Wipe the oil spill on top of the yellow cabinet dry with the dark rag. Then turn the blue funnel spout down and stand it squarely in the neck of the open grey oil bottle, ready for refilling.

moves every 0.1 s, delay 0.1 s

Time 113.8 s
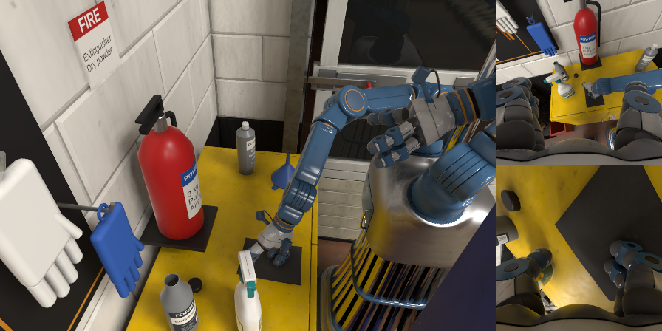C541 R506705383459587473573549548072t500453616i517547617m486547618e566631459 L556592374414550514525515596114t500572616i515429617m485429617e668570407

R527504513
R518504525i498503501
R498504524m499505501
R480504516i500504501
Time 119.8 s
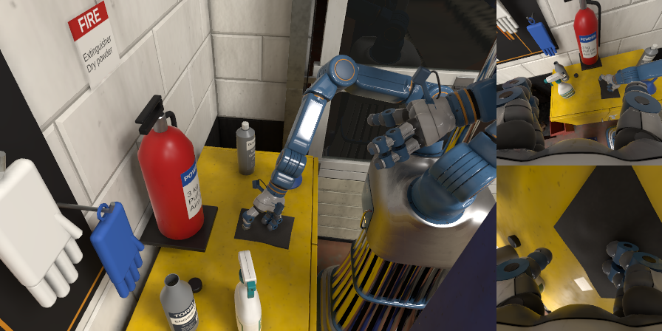C541 R503705419458587472572550547068t500453616i515544618m485544617e563618488 L556592374414550515525515596114t500572616i515429617m485429617e668570407

R501504526i502506500
R500504514m501506500
Ri502507500
R500504503
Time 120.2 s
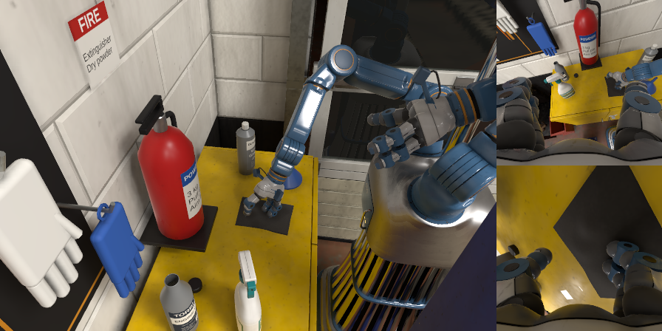C541 R504705430458587472572550547068t500453616i515544617m486544617e564615496 L556592374414550515525515596114t500572616i515429617m485429617e668570407

Rm501507500
R500502503t500503500i501500500m500500501
R500490503t500508500i500492500m500492500
R500476503501500501500t500512500i500488500m500488500
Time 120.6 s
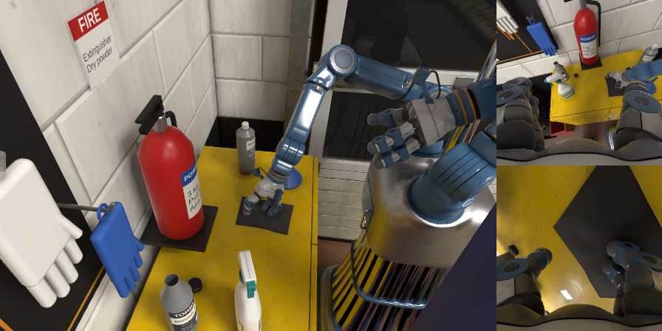C541 R504705430458587472573550547069t500453616i516544617m485544617e564614496 L556592374414550514525515596114t500572616i515429617m485429617e668570407

R503461506506502503500t500512500i499488500m499488500
R508454511514503505500t500503499i499498499m499498499
R511453516521505507500t500511497i500491498m500491498
R512455521525506509500t500504500i500496500m500496500
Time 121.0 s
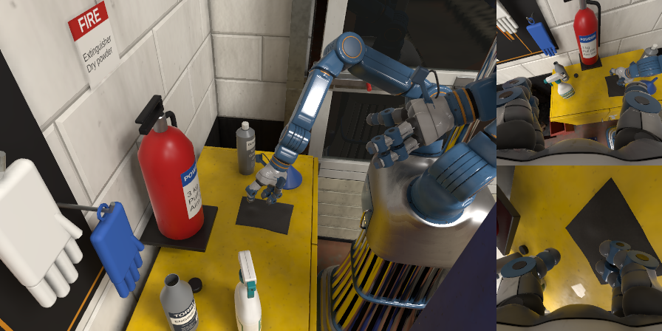C541 R504693433455587479572549549048t500464616i515535618m485535618e569603496 L556592374414550514525515596114t500572616i515429617m485429617e668570407

R513456524527507510500t500509498i500493499m500492499
R515458524529507510500t500499501i500500501m500500501
R518467523529507511500t500504499i500496499m500496499
R521480522529507511500t500497502i500501501m500501501
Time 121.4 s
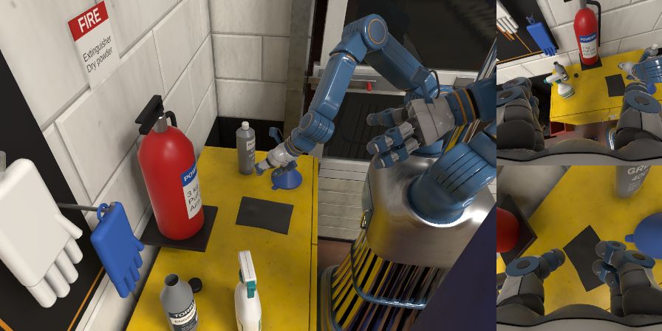C541 R511671443443579521571535561036t500471615i515529617m485529617e579589487 L556592374414550514525515596114t500572616i515429617m485429617e668570407

R525498521529507510500t500498501
R530514520529508510500
R534526519529508511500m500501500
R535532518529507511500
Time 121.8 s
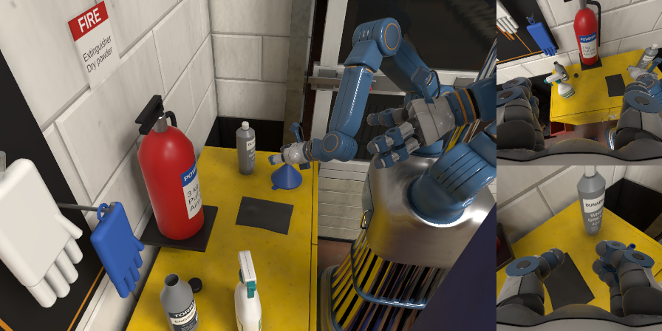C541 R520668451437557553573521565038t500469616i515530617m485530617e582588472 L556592374414550514525515596114t500572616i515429617m485429617e668570407

R534532517527506510500
R532530516525506509500
R525523512519505507500e502538460
R516515508512503505500e508525468
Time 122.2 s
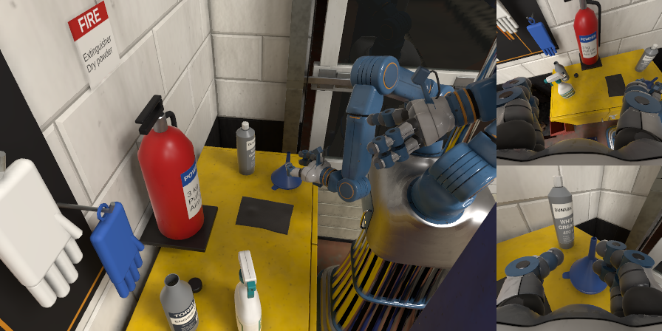C541 R537683460438516577578504562039t500468616i515530618m485530617e579606452 L556592374414550514525515596114t500572616i515429617m485429617e668570407

R508507504506502502500e506513483
R502502501502501500500
hold
R500500500
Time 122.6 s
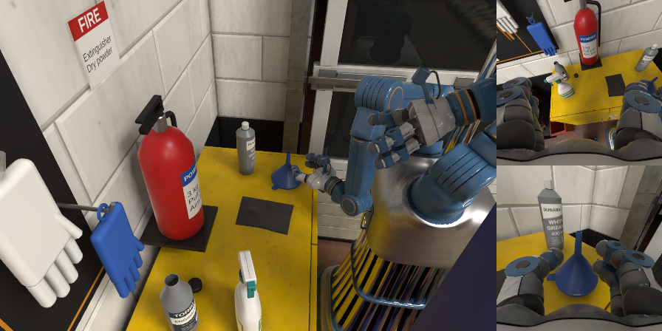C541 R541687462440504580580500560039t500468616i515530618m485530617e581612443 L556592374414550514525515596114t500572616i515429617m485429617e668570407

R499501501
R493505508
R486509516
R483508520
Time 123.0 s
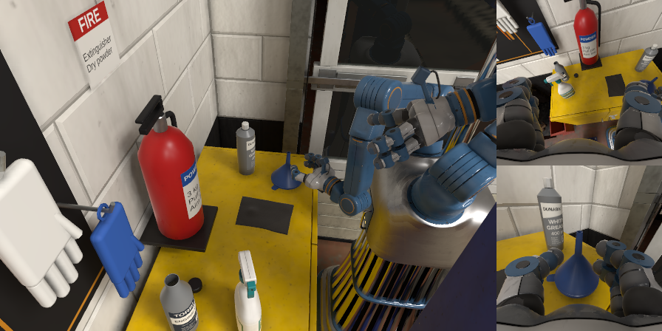C541 R540688463440504580580500560039t500468616i515530618m485530617e580613444 L556592374414550514525515596114t500572616i515429617m485429617e668570407

R484505521
R486502519
R489501515
R494501508
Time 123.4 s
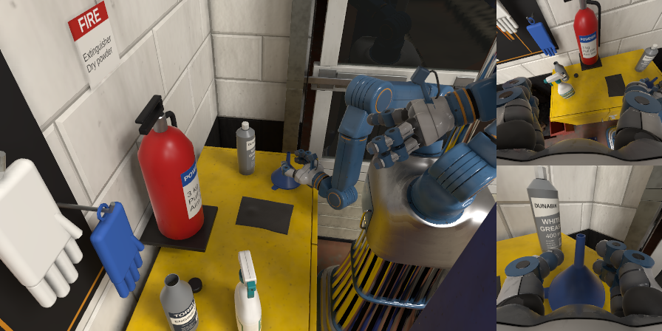C541 R533691472440504580580500560039t500468616i515530618m485530617e576615448 L556592374414550514525515596114t500572616i515429617m485429617e668570407

hold
hold
hold
hold
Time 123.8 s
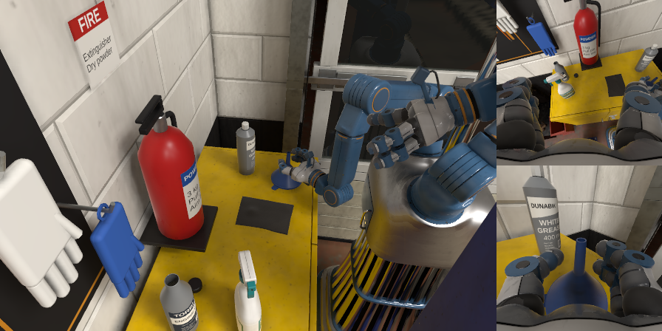C541 R531691474440504580580500560039t500468616i515530618m485530617e575615450 L556592374414550514525515596114t500572616i515429617m485429617e668570407

Rt500503500i500497500m500497500
Rt500505500i500494500m500495500
R501500500
Rt500505500i500494500m500495500
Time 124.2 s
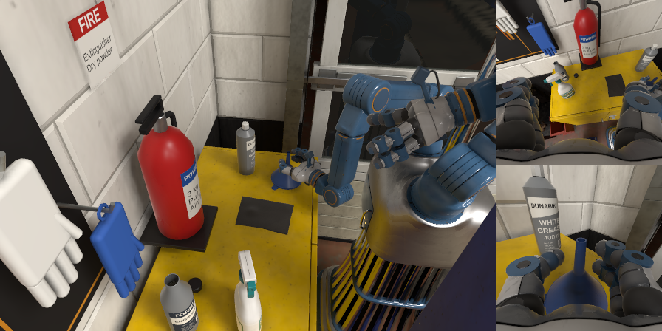C541 R531691474440504580580500560036t500470616i515528618m485529617e575615450 L556592374414550514525515596114t500572616i515429617m485429617e668570407

Rt500505500i500494500m500495500
Rt500505500i500494500m500495500
Rt500505500i500494500m500495500
Rt500505500i500494500m500495500
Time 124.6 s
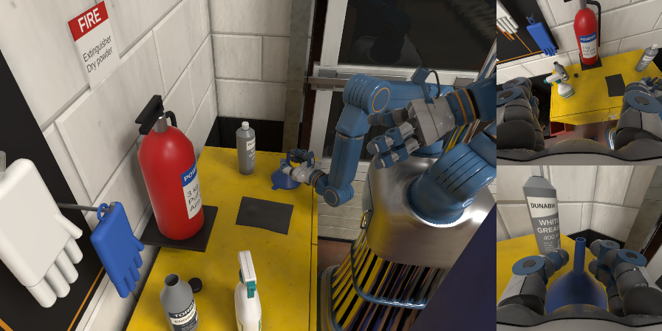C541 R532691474440504580580500560026t500475616i515523618m485524617e575615450 L556592374414550514525515596114t500572616i515429617m485429617e668570407

Rt500505500i500494499m500495500
Rt500505500i500493499m500494500
Rt500505500i500492502m500494500
Rt500500499i500499500m500494500
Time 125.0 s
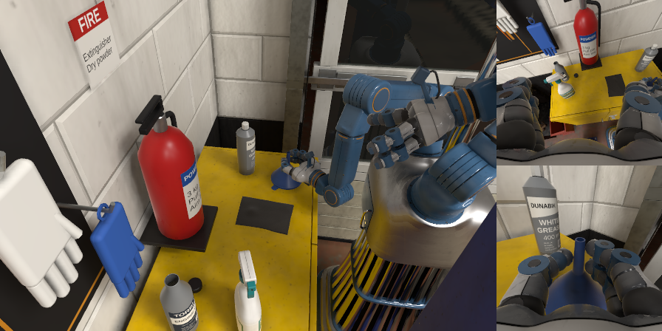C541 R532691474440504580580500560015t500480616i515517618m485519618e575615450 L556592374414550514525515596114t500572616i515429617m485429617e668570407

Rt500506497i500495496m500496497
Rt500515490i500487489m500489492
Rt500522484i500482486m500484488
Rt500523483i500481486m500482488
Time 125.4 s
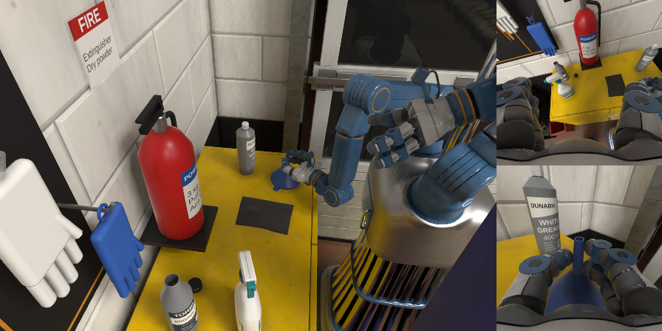C541 R532691474440504580580500560011t500481616i515515618m485516617e575615450 L556592374414550514525515596114t500572616i515429617m485429617e668570407

hold
Rt500521484
hold
hold
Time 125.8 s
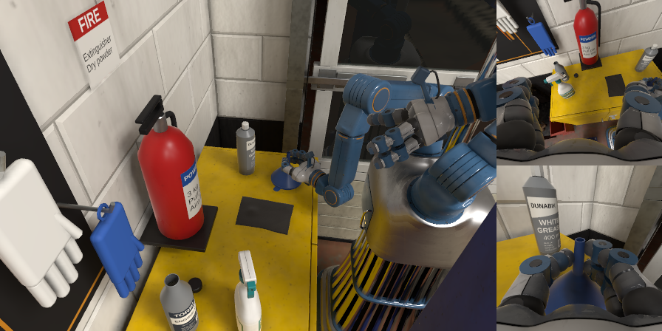C541 R532691474440504580580500560010t500483615i515515617m485516617e575615450 L556592374414550514525515596114t500572616i515429617m485429617e668570407

hold
hold
hold
hold
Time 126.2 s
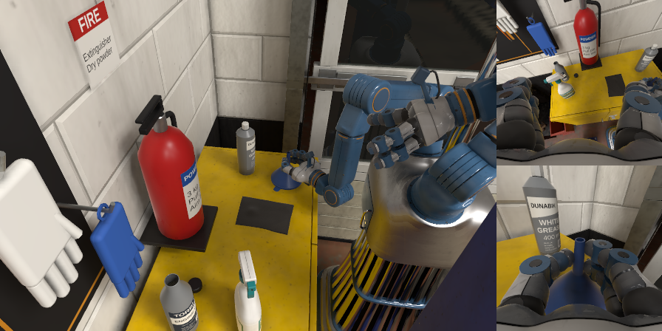C541 R532691474440504580580500560010t500483615i515515617m485516617e575615450 L556592374414550514525515596114t500572616i515429617m485429617e668570407

hold
hold
hold
hold
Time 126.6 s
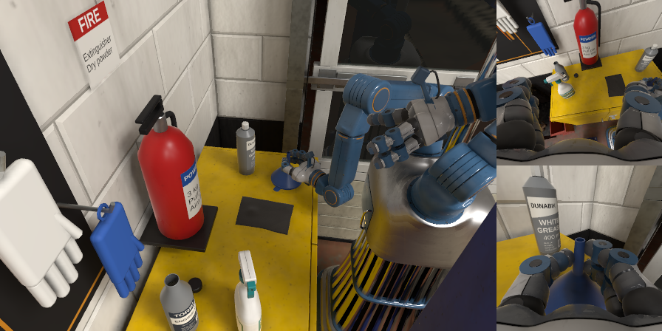C541 R532691474440504580580500560010t500483615i515515617m485516617e575615450 L556592374414550514525515596114t500572616i515429617m485429617e668570407

hold
hold
hold
hold
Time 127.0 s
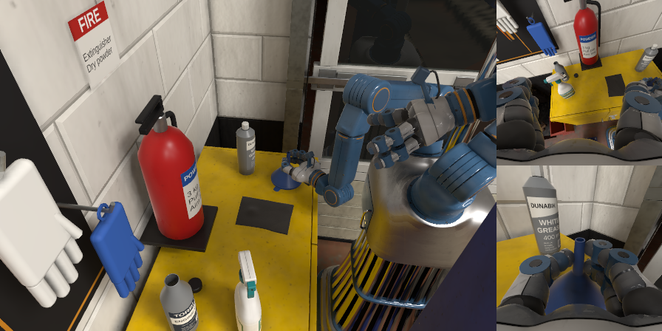C541 R532691474440504580580500560010t500483615i515515617m485516617e575615450 L556592374414550514525515596114t500572616i515429617m485429617e668570407

R501487499501499500500 Lt500495500i500506500m500506500
R501475495502498498500 Lt500489500i500511500m500511500
R504472482508496493500 Lt500488500i500512500m500512500
R508474469514493488500 Lt500489499i500510499m500510499
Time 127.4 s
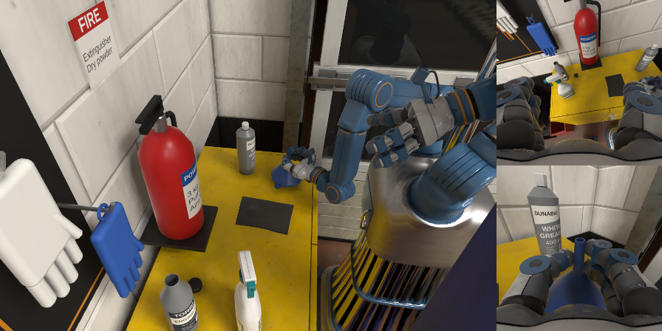C541 R532686473439504579579498561010t500483615i515515617m485516617e577610450 L556592374414550514525515596110t500567617i515435618m485435618e668570407

R509475462516491485500t500520486i500480486m500482488 Lt500490499i500510499m500510499
R509475459518490484500 Lt500489500i500511500m500511500
R510476459519490483500 Lt500488500i500512500m500512500
R509477459520490483500 Lt500488500i500512500m500512500
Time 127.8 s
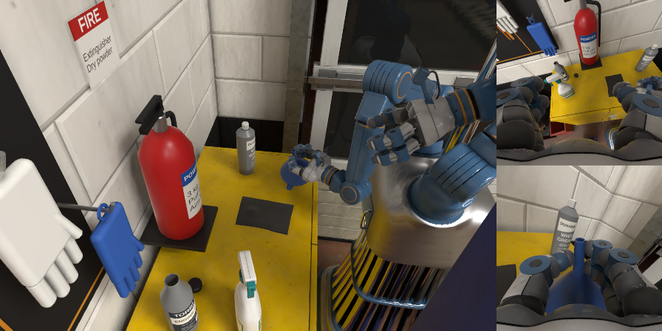C541 R535675457429501571567467567010t500483615i515515617m485516617e586602445 L556592374414550514525515596085t500555616i515447617m485447617e668570407

R506478459525488482500 Lt500488500i500512500m500512500
R503479458530486480500 Lt500488500i500512500m500512500
R499482461535484480500 Lt500488500i500512500m500512500
R495484464538484481500 Lt500488500i500512500m500512500
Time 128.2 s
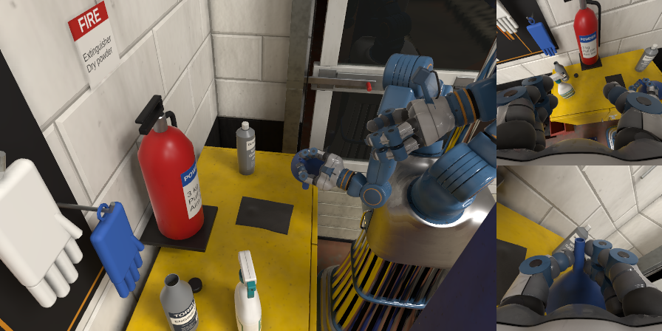C541 R538665439418499557539427556010t500483615i515515617m485516617e595596441 L556592374414550514525515596058t500541616i515460617m485460617e668570407

R492487467541484483500 Lt500496499i500503499m500503499
R490489468542484485500 Lt500489496i500509497m500509497
R487491469542484487500 Lt500497500i500504500m500504500
R484493471543484490500 Lt500492498i500506499m500506499
